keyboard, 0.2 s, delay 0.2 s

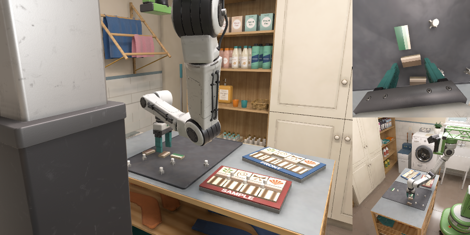R -64 426 1145, 1 100 1, -50 1 -87, 67. Base. Camera 472, 0 24 97, 100 2 0

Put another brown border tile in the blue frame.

> f13
